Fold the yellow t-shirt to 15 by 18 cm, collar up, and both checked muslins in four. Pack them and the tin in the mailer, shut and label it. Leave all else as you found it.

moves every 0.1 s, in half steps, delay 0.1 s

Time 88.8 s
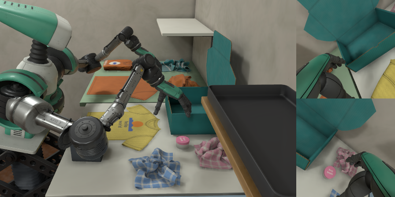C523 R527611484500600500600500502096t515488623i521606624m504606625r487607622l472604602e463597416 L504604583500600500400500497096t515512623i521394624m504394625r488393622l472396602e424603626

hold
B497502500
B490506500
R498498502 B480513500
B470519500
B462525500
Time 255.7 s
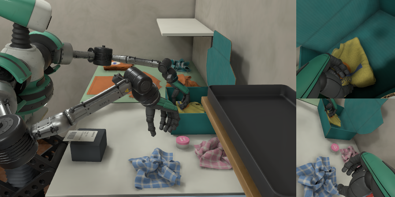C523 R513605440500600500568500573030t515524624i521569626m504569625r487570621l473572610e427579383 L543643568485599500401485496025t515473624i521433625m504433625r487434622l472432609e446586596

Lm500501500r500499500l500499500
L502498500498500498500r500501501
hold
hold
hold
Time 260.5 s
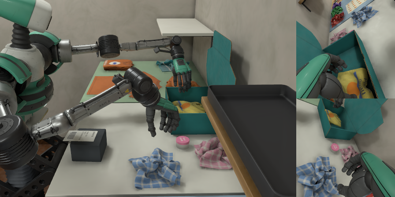C523 R513605439500600500568501573030t515524624i521569626m504569625r487570621l473572610e427579383 L540617568500600500475500597070t515495624i521411625m504411625r488411622l473412609e458568571

hold
hold
L500512500500502500500e492514519
L498522500e491530535
L498520500500502500500e494520519
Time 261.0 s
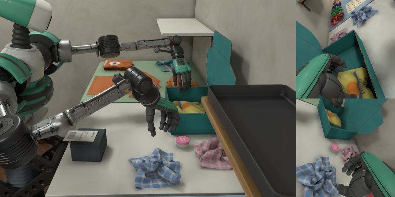C523 R513605439500600500568500573030t515524624i521569626m504569625r487570621l473572610e427579383 L540618568500600500475500597070t515495624i521411625m504411625r488411622l473412609e458569572

L498510500500502500500e500504500
Le501498496
hold
hold
hold
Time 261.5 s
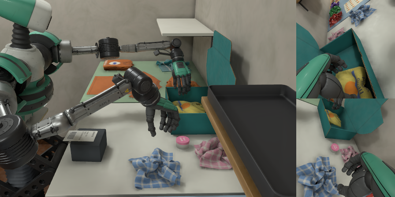C523 R513605439500600500568500573030t515524624i521569626m504569625r487570621l473572610e427579383 L540621568500600500476500597070t515495624i521411625m504411625r488411622l473412609e458571575

R500500500 L500502502
R500512500e506528503 L498514500e498528520
R502532500500500502500e511560508 L498534498500500502500e497564536
R502552500e513582507 L501550504e499590538
R504558501e513586507 L504558503e501598529
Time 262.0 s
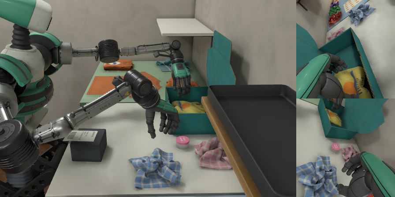C523 R512606439500600500568500573030t515524624i521569626m504569625r487570621l473572610e428584384 L540623568500600500476500597070t515495624i521411625m504411625r488411622l473412609e457577578

R502546500e511576504 L504544501e502590523
R498536500e511572504 L500534500e502586519
R496524499e515570505 L496522501e505584515
R496510499500500498500e515558507 L498508502500500498500e504568509
R498496502e509532506 L500496500e504532501
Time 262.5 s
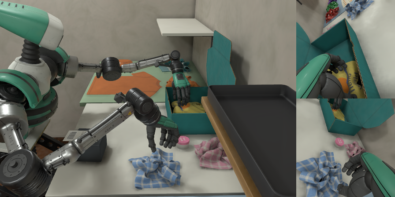C523 R513619439499600500568501573030t515524624i521569626m504569625r487570621l473572610e431605385 L540636568499600500476500597070t515495624i521411625m504411625r488411622l473412609e458601584

hold
L496494499
hold
hold
L500508498
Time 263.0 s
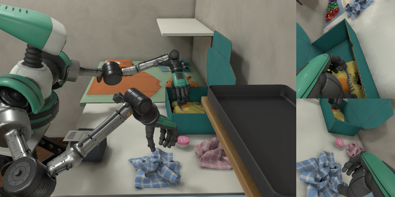C523 R512619440500600500568500573030t515524624i521569626m504569625r487570621l473572610e432609386 L540635568500600500476500597070t515495624i521411625m504411625r488411622l473412609e458605584

L500514498500502500500
R498500500 L498520498498504500500
L498528498498506500500
L500532498500506500500
L500530498500506500500
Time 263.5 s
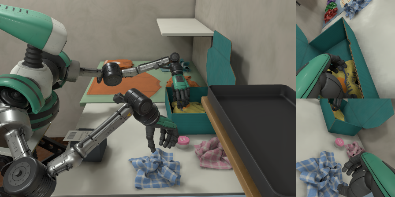C523 R512620440500600500568500573030t515524624i521569626m504569625r487570621l473572610e432609386 L540638568500600500478500598070t515495624i521411625m504411625r488411622l473412609e458606584

L500522500500504500500
L498518500
L498512500500502500500
hold
hold
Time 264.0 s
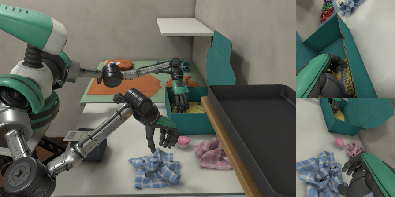C523 R512620440500600500568500573030t515524624i521569626m504569625r487570621l473572610e432609386 L540645567500600500482500598070t515496624i521411625m504411625r488411622l473412609e458607582

Lm501500500
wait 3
L500490500
L502476500
L502460500
L500448500
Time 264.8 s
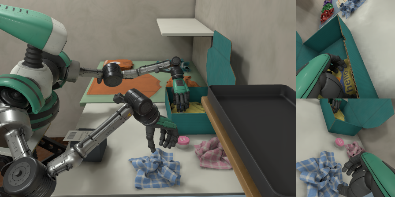C523 R513620440500600500568500573030t515524624i521569626m504569625r487570621l473572610e432609386 L540643567500600500482500598070t515496624i521411625m504411625r488411622l473412609e459606582

L498442500
L498444502
L498444500500494500500
L496444497500488500500
L491446494500486500500
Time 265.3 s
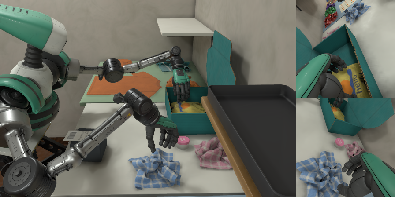C523 R512620440500600500568500573030t515524624i521569626m504569625r487570621l473572610e432609386 L540630568500600500482500598070t515496624i521411625m504411625r488411622l473412609e460600583

L485448493500486502500
L481448490500486502500
L481450490500486500500
L480456488500488500500
L482460488500490500500
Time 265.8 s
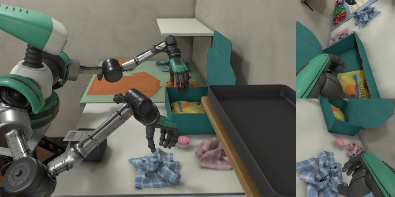C523 R513620440500600500568500573030t515524624i521569626m504569625r487570621l473572610e432609386 L537615565500600500468500595070t515496624i521411625m504411625r488411622l473412609e458602586

L485468491500492500500
L489478494500494500500
L493490497
hold
hold
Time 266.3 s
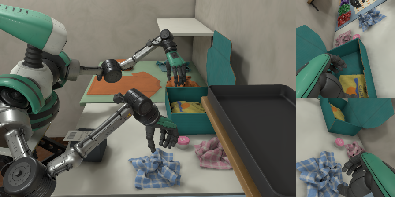C523 R512620440500600500568500573030t515524624i521569626m504569625r487570621l473572610e432609386 L534608563500600500462500593070t515496624i521411625m504411625r488411622l473412609e457603587

hold
R496500497t500502500i500498500r500498500l500498500 L489498482500496500500t500494500i500506500m500506500r500505500l500503500
R495500495t501508499i499495499m500499500 L479498461500490500500t500488500i500511500m500511500r500510500l500509500
R491500492500498500500t500503500i500498500 L467500439500484500500t500488500i500512500m500512500r500511500
R489500492t501508499i500496499m500497500 L460500423500480502500t500489500i500512500m499512500r500512500
R489500492t500497500i500501500m500499500 L455500416498478502500t500490500i500512500m499512500r500512500l499506499
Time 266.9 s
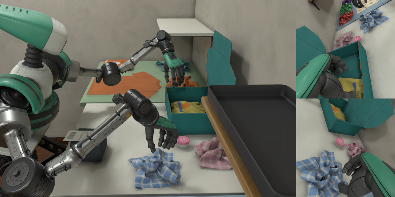C523 R512620439500600500568501573024t515528624i521566625m504569625r487569621l473570610e431608385 L531608558500600500458500591055t515488624i521418625m505418625r488417622l473419611e456608587

R489500492 L455498414498478500500t500491500i500505500m500505500r500506500l499509500
R489502492500498500500t499495501 L457498414500480500500t500498500i500505500m500506500r500506499l500504500
R487504491 L459500415500478502500t500497500l500504500
R487504491 L459500415500478502500m500502500
R488504489 L459500415500478500500t501488498i500506499m500503499r500501500
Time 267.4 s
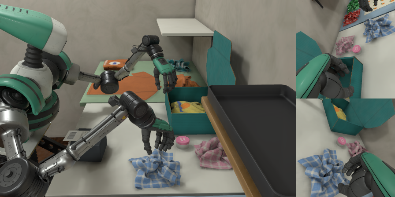C523 R509620437500600500567500574026t515526624i521567625m504567625r487568621l473570610e428608383 L519608534500600500439500579030t515477624i521431625m504432626r488431621l473427610e454617583

R487504491500498500500 L461498415498478500500t500499500i500501500m500501500e505498483
R488504489 L462500413498478502500t499500500m501500500e509488487
R487504491 L464502414500478500500t499504501m500499500e513490476
R487508491500498500500 L464508414500478500500
R486508489 L464512414500478500500
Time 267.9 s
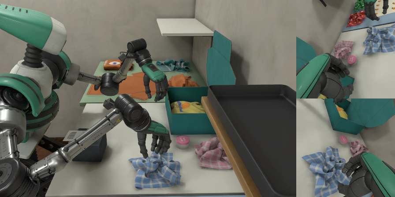C523 R506622434500600499566500575026t515526625i521567625m504568625r487568621l473570610e423606380 L509608511500600500424500566025t515473624i521433625m504433625r488432621l472430610e456617577

R486508487 L464514414498478502500e514494458
R486510489500498500500 L463518416498478500500e517474475
R485512491 L465524418500480500500e519458485
R486512489 L467530418500480500500e522448482
R486516489 L469534419500478502500e521446474
